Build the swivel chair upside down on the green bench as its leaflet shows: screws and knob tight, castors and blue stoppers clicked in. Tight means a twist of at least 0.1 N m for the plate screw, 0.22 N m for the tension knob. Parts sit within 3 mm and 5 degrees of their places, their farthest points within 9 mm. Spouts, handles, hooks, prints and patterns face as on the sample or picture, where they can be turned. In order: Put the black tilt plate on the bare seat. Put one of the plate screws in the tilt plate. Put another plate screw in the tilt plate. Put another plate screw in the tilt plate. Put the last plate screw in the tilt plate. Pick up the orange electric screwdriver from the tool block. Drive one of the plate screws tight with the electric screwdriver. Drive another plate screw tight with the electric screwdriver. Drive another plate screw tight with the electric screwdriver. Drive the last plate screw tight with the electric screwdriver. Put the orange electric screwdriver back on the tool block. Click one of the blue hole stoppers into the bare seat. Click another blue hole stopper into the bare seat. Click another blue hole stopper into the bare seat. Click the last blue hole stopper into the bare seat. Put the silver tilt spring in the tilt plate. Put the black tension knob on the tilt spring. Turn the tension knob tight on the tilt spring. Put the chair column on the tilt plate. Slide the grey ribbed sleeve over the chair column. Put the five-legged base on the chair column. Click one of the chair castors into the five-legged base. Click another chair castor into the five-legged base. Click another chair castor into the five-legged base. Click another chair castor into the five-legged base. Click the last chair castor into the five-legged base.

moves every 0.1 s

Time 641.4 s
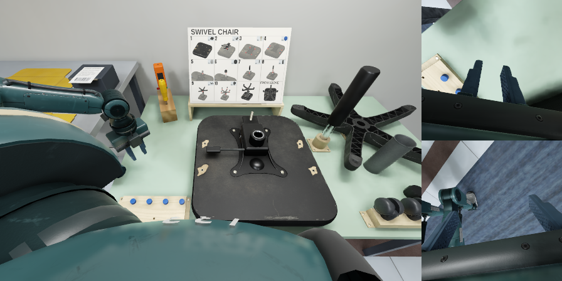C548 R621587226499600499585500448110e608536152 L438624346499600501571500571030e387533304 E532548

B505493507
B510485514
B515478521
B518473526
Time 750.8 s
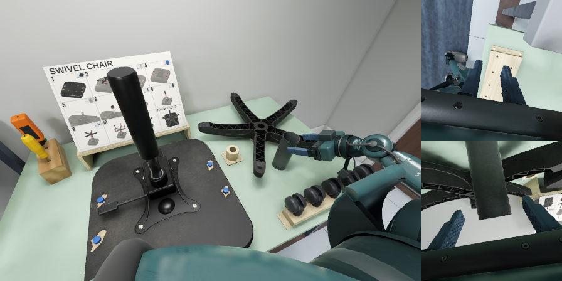C544 R577611364446554565423501436088e621573254 L374610225499600500462500592030e391514164 E478544

R489509513501500500500e508480522
R489508512501500500497e519446534
R490509511500500500500e516439540
R490510511e505455540
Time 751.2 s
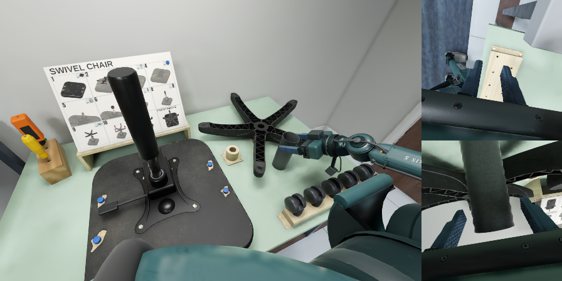C544 R572615369446553565424502435085e626556267 L374610225499600500462500592030e391514164 E478544

R495507508e500474526
R498503504e499490511
Re500498501
R500499500500500500497
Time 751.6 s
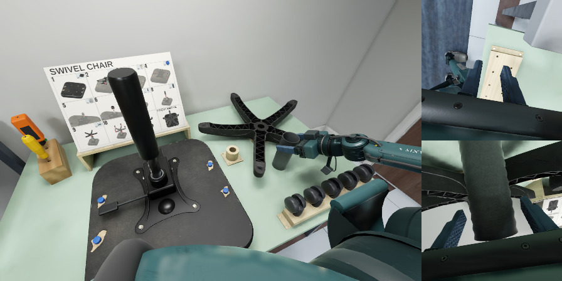C544 R571616371446553565423501436085e626550274 L374610225499600500462500592030e391514164 E478544

hold
R500500500500500500497
R500500500
R500500500500500500497
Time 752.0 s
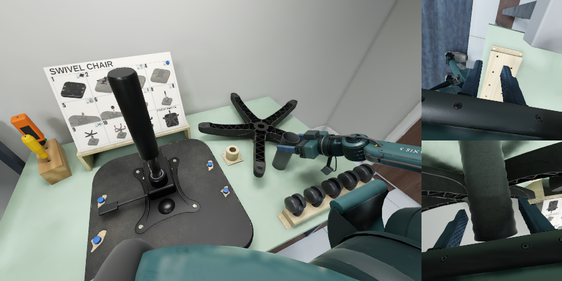C544 R571617370446554565423502436076e626550274 L374610225499600500462500592030e391514164 E478544

hold
R500500500500500500497
hold
R500500500500500500497
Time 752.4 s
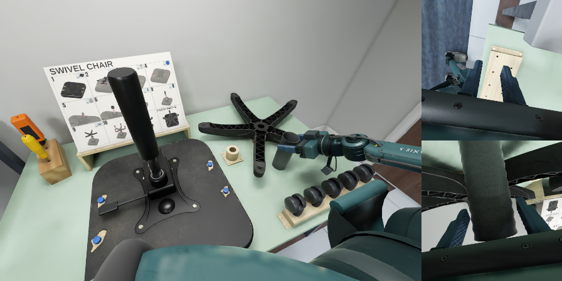C544 R571617370446554565423502436070e626550274 L374610225499600500462500592030e391514164 E478544

hold
R500500500500500500497
hold
R500500500500500500497
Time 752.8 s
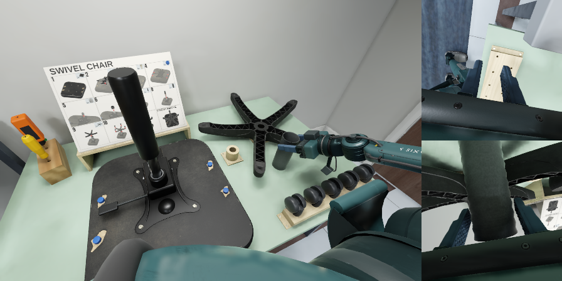C544 R571617370446554565423502436064e626550274 L374610225499600500462500592030e391514164 E478544

hold
R500500500500500500497
hold
R500500500500500500497
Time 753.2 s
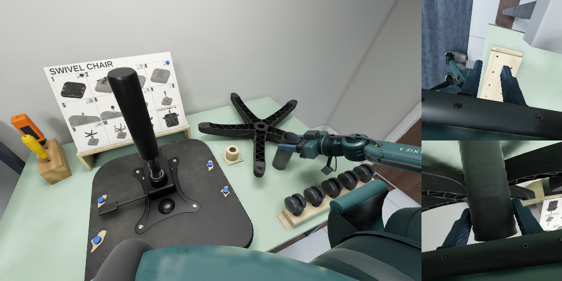C544 R571617370446554565423502436059e626550274 L374610225499600500462500592030e391514164 E478544

hold
R500500500500500500497
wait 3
R500488500
R499474500
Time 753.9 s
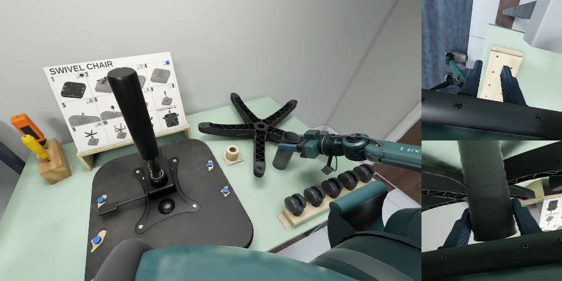C544 R571615370446553565423502436059e626549274 L374610225499600500462500592030e391514164 E478544

R494463498e504480493
R490456496500499500500
R483453494500498501500
R474454491500496501500
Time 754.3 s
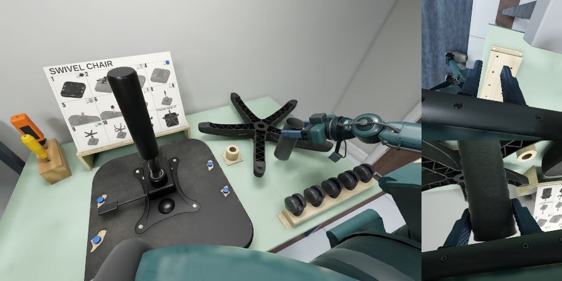C544 R567597368445554564425501434059e628539271 L374610225499600500462500592030e391514164 E478544

R470455489500495500500
R469456488501495500500
R468457488501496501500e500499499
R468457488500496501500
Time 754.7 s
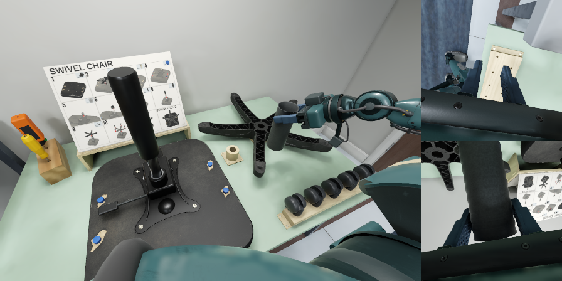C544 R553578363440553560430501429059e628536269 L374610225499600500462500592030e391514164 E478544

R468457489500495500500
R468458488500495500500
R468457488500495501500
R468457488500495501500
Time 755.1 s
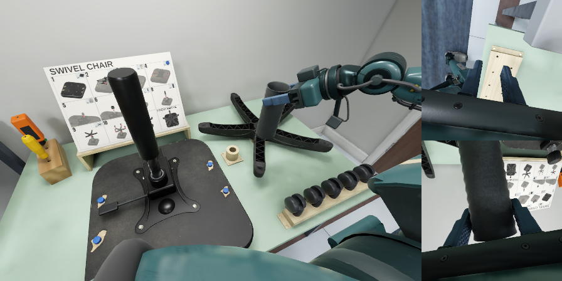C544 R539560358436554555435501424059e627536274 L374610225499600500462500592030e391514164 E478544

R468458488500495500500
R469457488500495500500
R469457487501495500500
R468458487501495500500
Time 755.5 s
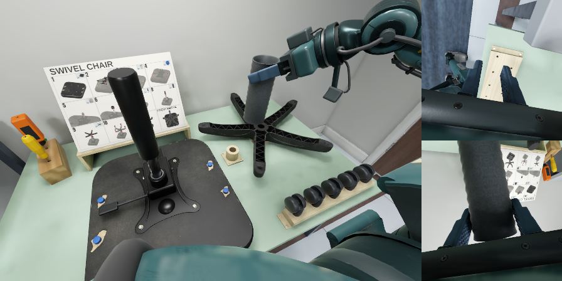C544 R526542352433554551441502419059e623537286 L374610225499600500462500592030e391514164 E478544

R468458488500495501500
R469458489500495501500
R469457488500495500500
R468457487500496500500e469482537
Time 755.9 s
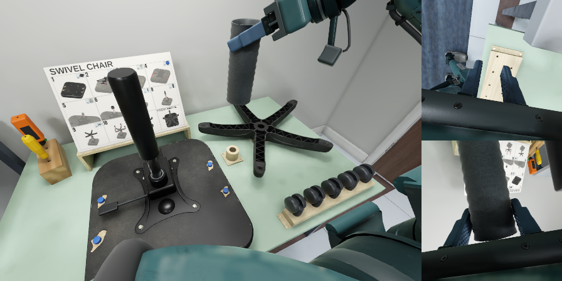C544 R512523347429554545447502415059e612535305 L374610225499600500462500592030e391514164 E478544

R468458487500496500500
R469458487501495500500
R468459488501495500500
R466461487500495501500
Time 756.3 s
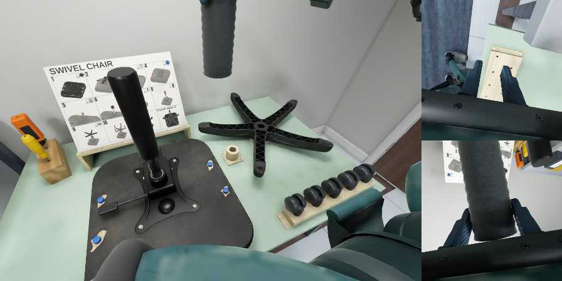C544 R498505341426554541453502412059e596524318 L374610225499600500462500592030e391514164 E478544

R461468485500495501500
R456475484500495500500
R452485484501495500500
R450495483501495500500e462482508
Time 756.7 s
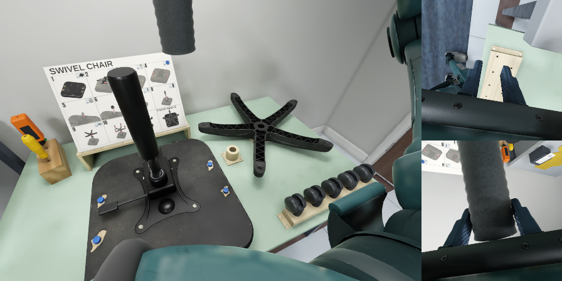C544 R480494335423554535460502408059e578513325 L374610225499600500462500592030e391514164 E478544

R451501484500496501500e465486506
R454504484500496501500
R466508488500497500500
R480510492
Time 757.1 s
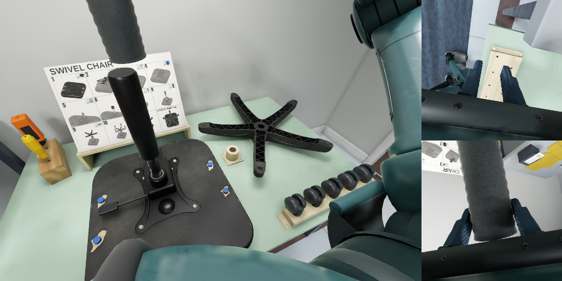C544 R461496328421554530465502406059e564509327 L374610225499600500462500592030e391514164 E478544

R492507497
R497503499
hold
hold
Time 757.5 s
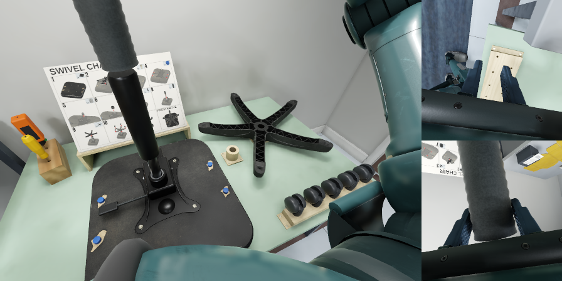C544 R458498327421554530465502406059e563509327 L374610225499600500462500592030e391514164 E478544

R500503499500500501500
R499507499499500501500
R499510500
R500512500
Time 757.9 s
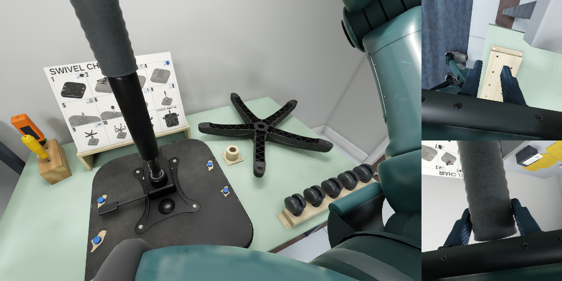C544 R458500327421553530465501406059e563511328 L374610225499600500462500592030e391514164 E478544

R500513500
R500511500
R500507500
hold
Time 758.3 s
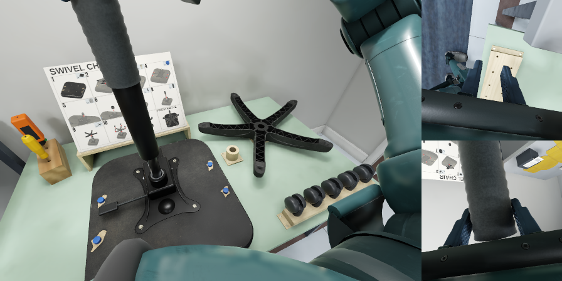C544 R458505327421553530465501406059e564513328 L374610225499600500462500592030e391514164 E478544

hold
hold
R500511500
R500525500
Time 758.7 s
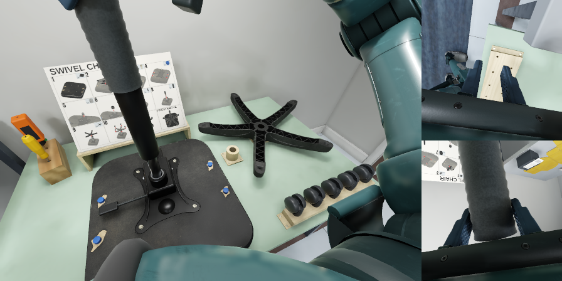C544 R458508327421554530465501406059e565514329 L374610225499600500462500592030e391514164 E478544

R500538501
R500547500
R500552500
R501552500e511524502
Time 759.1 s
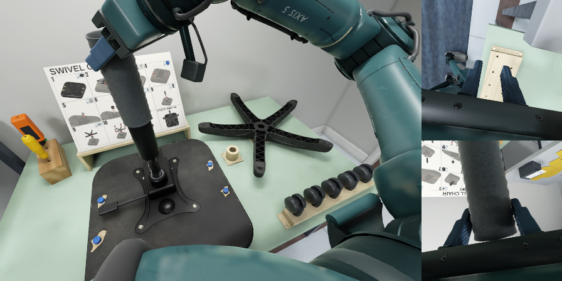C544 R458529327421553530465501406059e569524331 L374610225499600500462500592030e391514164 E478544

R501552500
R500552500
R500551499
R501551500
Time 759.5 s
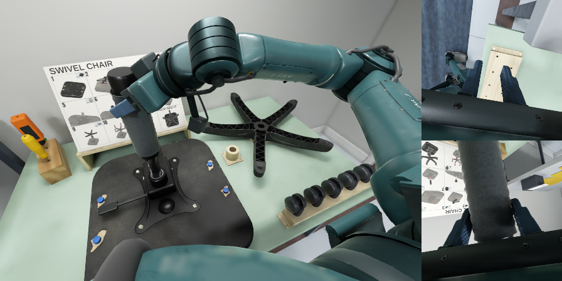C544 R458551327421553530465501406059e572536331 L374610225499600500462500592030e391514164 E478544

R500551500e507527499
R500550500
R500542500
R501534499
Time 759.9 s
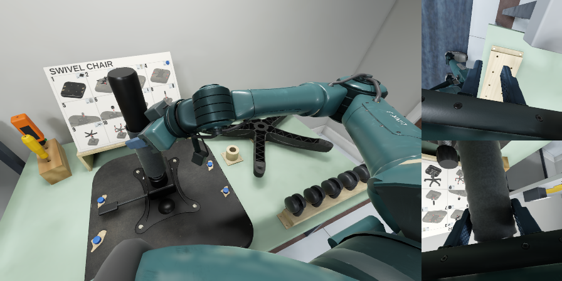C544 R458571327421553530465500406059e574548330 L374610225499600500462500592030e391514164 E478544

R501522500
R500513500
R500509500
R500510500
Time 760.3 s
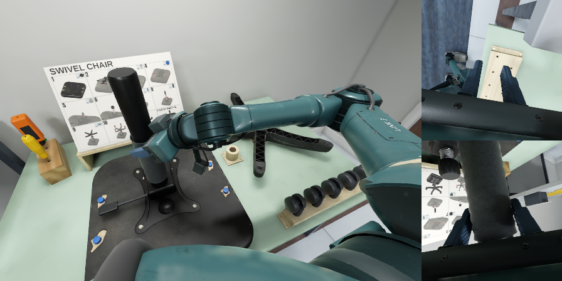C544 R458577327421553530465500406059e574553330 L374610225499600500462500592030e391514164 E478544

R500514500
R500517500e501508498
R500517500e500507498
R501514500e501506498
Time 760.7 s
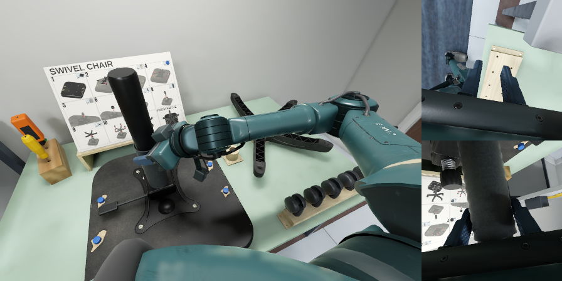C544 R458584327421553530465500406059e575556329 L374610225499600500462500592030e391514164 E478544

R500508500
hold
hold
R500501499500500500526
hold
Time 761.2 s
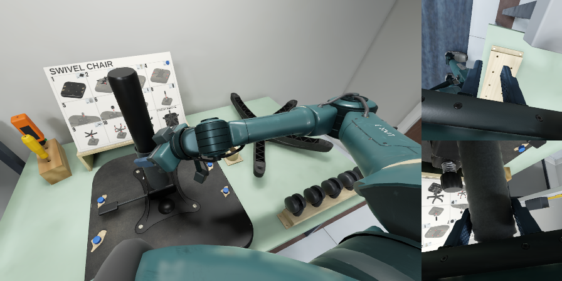C544 R458585327421553530465500406062e575557328 L374610225499600500462500592030e391514164 E478544

R500501500
hold
hold
hold
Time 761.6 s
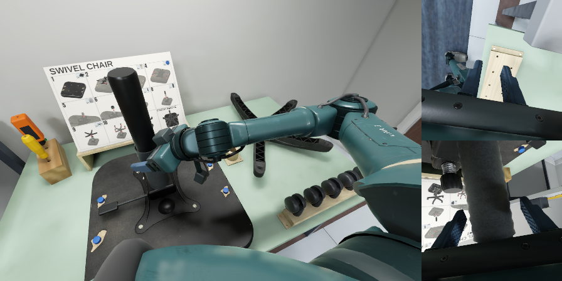C544 R458585327421553530465500406085e575558328 L374610225499600500462500592030e391514164 E478544

R502499499
R512499495
R525499491
R539498489499500499500
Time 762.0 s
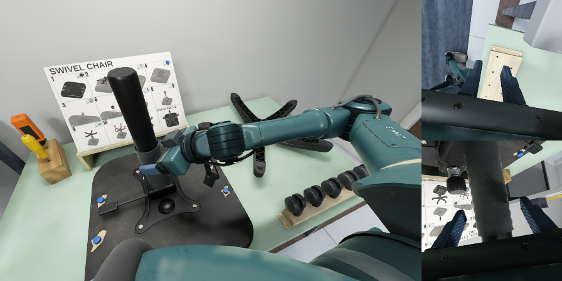C544 R466585324421553530465500406085e580557326 L374610225499600500462500592030e391514164 E478544

R548499492498501498477
R549504506495504494500e546481477
R545510523492507491500e536476480
R541513536491508489500
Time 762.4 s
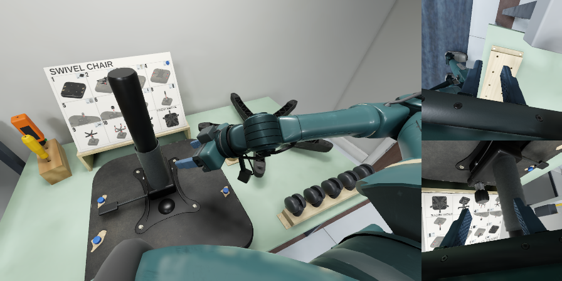C544 R486588329429563531458496409062e599550317 L374610225499600500462500592030e391514164 E478544

R538513541490509488500
R536513542489510487500
R535514542490510487500
R534516542490509487500
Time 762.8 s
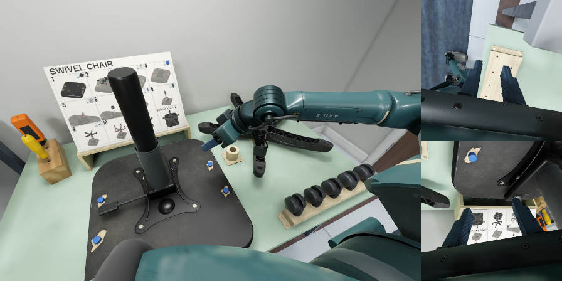C544 R502594348446580528445492417062e604545313 L374610225499600500462500592030e391514164 E478544

R534517542489509487500
R533518541490509487500
R533520541490510487500e487498511
R532523541490510487500e484498513
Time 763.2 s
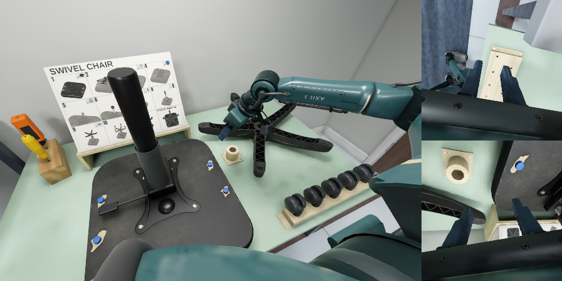C544 R516602366466592520432491427062e601545317 L374610225499600500462500592030e391514164 E478544

R530523540490510487500
R529524540490510487500
R529526540490509487500
R529526539490509487500
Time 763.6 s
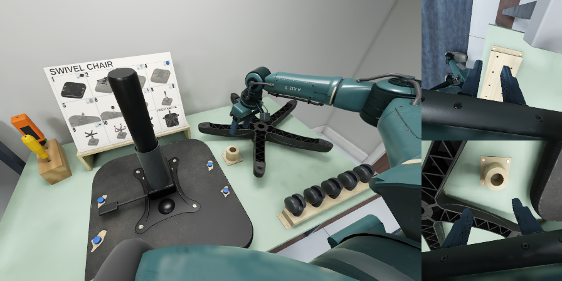C544 R529613383486599508422494438062e589546324 L374610225499600500462500592030e391514164 E478544

R526524536491509488500
R520518528494507491500
R513512518497505494500
R507506509
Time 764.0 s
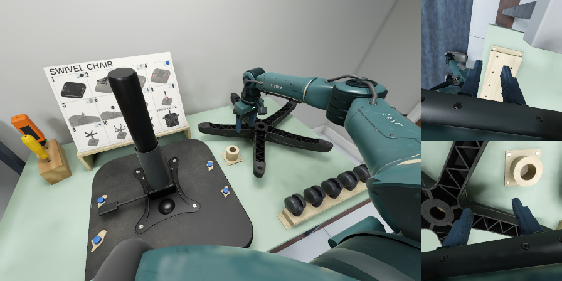C544 R536620393498600500416498446062e575549330 L374610225499600500462500592030e391514164 E478544

R502502503500501499500
hold
hold
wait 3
R499500501
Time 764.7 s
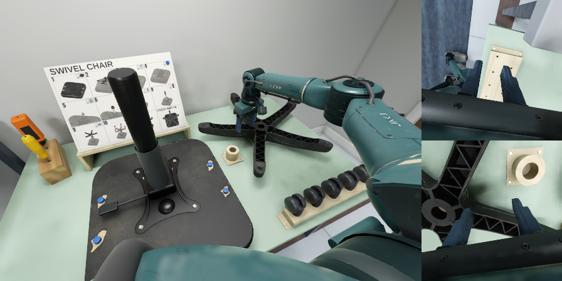C544 R536621394498600500416499446062e574550330 L374610225499600500462500592030e391514164 E478544

hold
hold
hold
B500499501
B498494503
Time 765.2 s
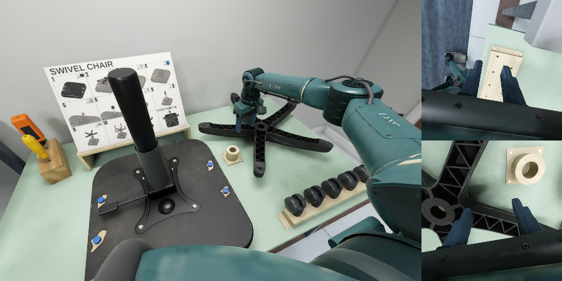C544 R536621394498600500416499446062e574550330 L374610225499600500462500592030e391514165 E478544

B496488506
B495482510
B494476513
B492471515
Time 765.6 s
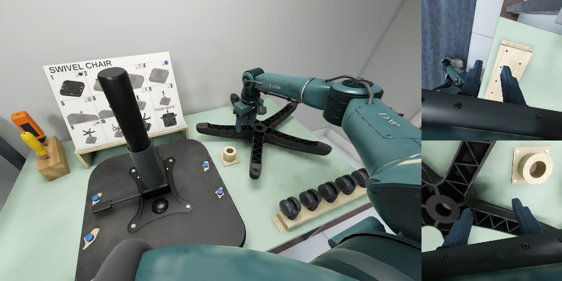C544 R536621394499600500416499446062e573550330 L374610225499600500462500592030e389514165 E478544

B491468516
B490466518
B490465518
B490465518
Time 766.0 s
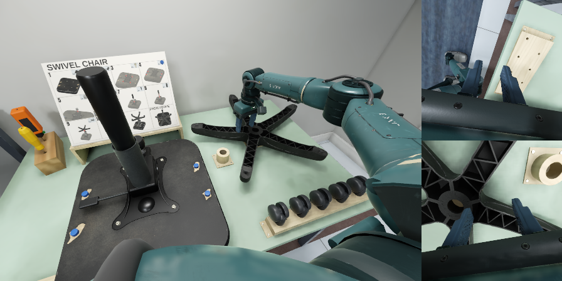C544 R536621394498600500416499446062e572550330 L374610225499600500462500592030e389514165 E478544

B491467518
B492469517
B493473515
B493477512
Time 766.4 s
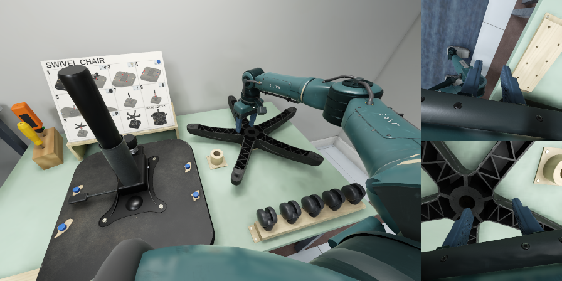C544 R536621394498600500416499446062e573550330 L374610225499600500462500592030e389514165 E478544

B495483509
R500499500 B497489506
B499495503
hold
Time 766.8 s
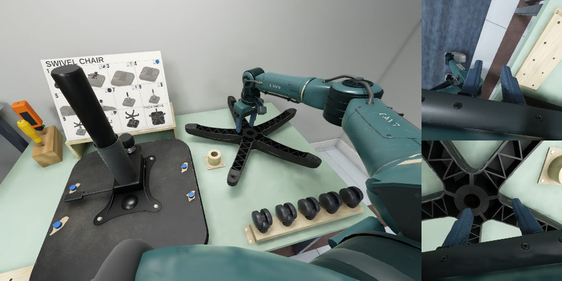C544 R536620394498600500416499446062e574550330 L374610225499600500462500592030e391514164 E478544

hold
hold
hold
R500507500
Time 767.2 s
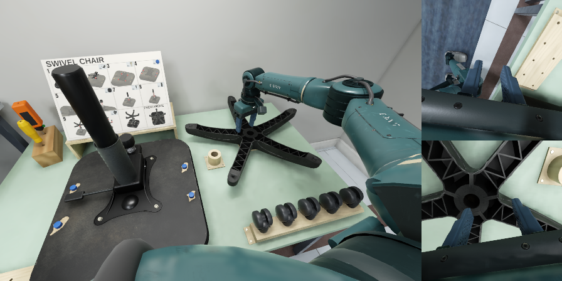C544 R536621394498600500416499446062e574550330 L374610225499600500462500592030e391514164 E478544

R501515500
R501519500500501500500
R501520500
R500517500
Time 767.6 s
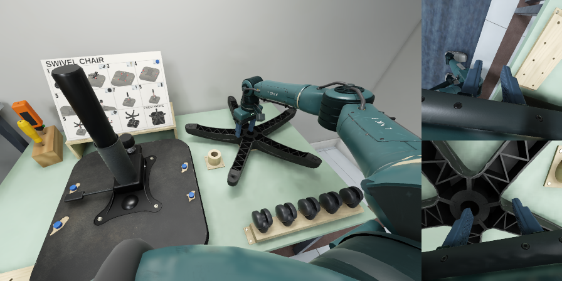C544 R536629394498600500415499447062e572553330 L374610225499600500462500592030e391514164 E478544

R500515500
R500513501
R500511500
R500506500
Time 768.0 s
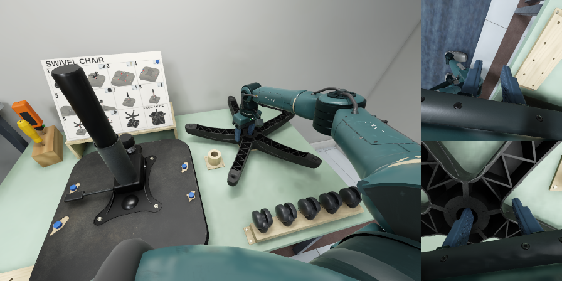C544 R537634394498600500415499447062e570556330 L374610225499600500462500592030e391514164 E478544

R500502500
hold
R500500500500500499460
R500500500500500499460
R499499500500500500460
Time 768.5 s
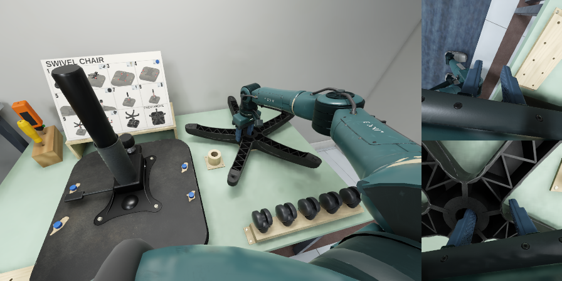C544 R536634394499600500415499447052e570556330 L374610225499600500462500592030e391514164 E478544

R500500500500500500490
R500500500500500500490
R500500500500500500490
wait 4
R500498500 L500499500
R500494500e500494500 L500494500e500494500
R500487500e499487500 L500488500e500488500
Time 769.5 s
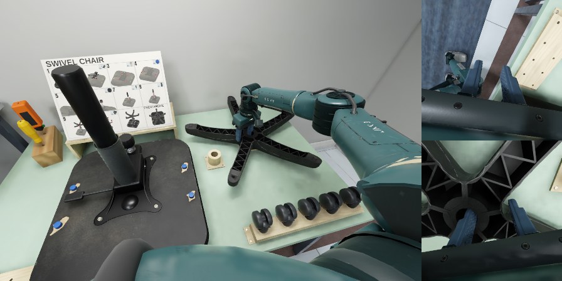C544 R536635393499600499415499447051e570557330 L374610225499600500462500592030e391514164 E478544

R500478501e499480500 L500483499e499482500
R500471502e500475501 L500479499e500478500
R500464501e504471501 L500474499e502476499
R500465501e505471501 L500473499e503476499
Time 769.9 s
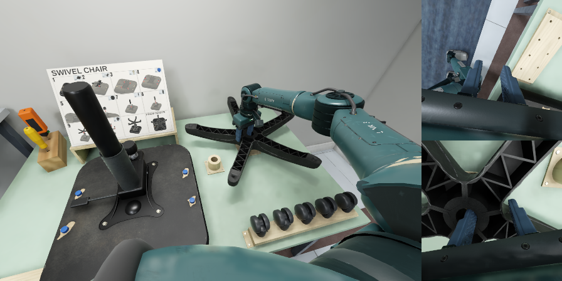C544 R536634393498600499415498447051e570556330 L374609224499600500462500592030e392513164 E478544

R500471501502500498500e502476500 L500478499e501480500
R500476500e500479500 L499481500e499481500
R500475500e501477500 L499480500e499479500
R500474501e500476501 L500480499e500478501
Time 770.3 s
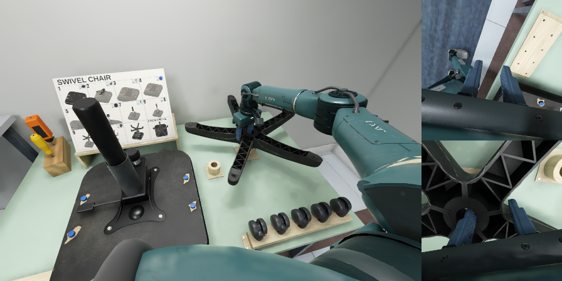C544 R536633394499600499415498447051e570556330 L374608225499600500462500592030e392513163 E478544

R500477500e500478500 L500482499e500480501
R500477500e500479500 L500481499e500481500
R500474500e501477500 L500479499e500480499
R500473500e500476500 L500479499e500479500
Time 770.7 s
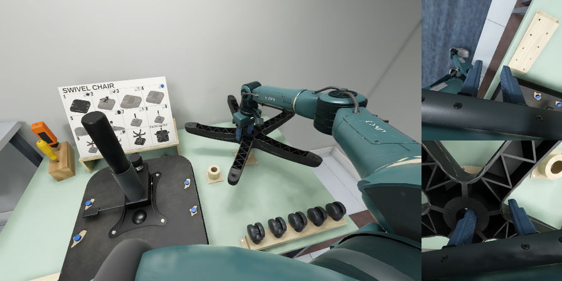C544 R536633394499600499415498447051e570556330 L374608224499600500462500592030e392513163 E478544

R500473500e501476500 L499479499e500478501
R500475500e501477500 L499479499e500479501
R500475500e500477500 L500480499e500480500
R500476500e500477500 L500481499e499479501
